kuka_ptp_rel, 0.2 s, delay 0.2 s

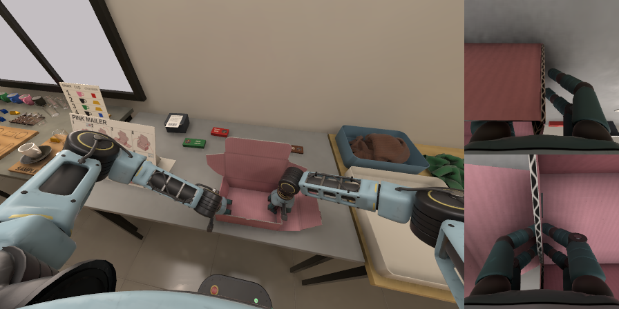R joints 72 31 -109 89 72 -62 -25, 441 -120 817, 1 1 -100, -2 100 1, 0, tips 18 -7 129, 19 5 130, -19 6 129, -19 -6 130. L joints 78 34 -126 114 34 -61 16, 404 123 826, 38 0 -92, -1 100 0, 33, tips 18 17 131, 19 -32 132, -19 -28 132, -19 10 132. Torso joints 784. Base. Camera 128 14 1482, 65 12 -75, 19 -98 0

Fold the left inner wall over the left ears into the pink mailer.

R: PTP_REL {A1 0.00, A2 0.12, A3 -0.01, A4 0.08, A5 -0.02, A6 0.06, A7 -0.03}
L: PTP_REL {A1 -0.04, A2 -0.09, A3 0.06, A4 -0.01, A5 0.02, A6 -0.13, A7 0.02}
L: GRIP(0.0)
L: SET_thumb({thumb_x 0.0, thumb_y -12.4, thumb_z -9.3})
L: SET_index({index_x 0.0, index_y 20.7, index_z -15.7})
L: SET_middle({middle_x 0.0, middle_y 18.9, middle_z -16.9})
L: SET_ring({ring_x 0.0, ring_y -17.1, ring_z -18.8})
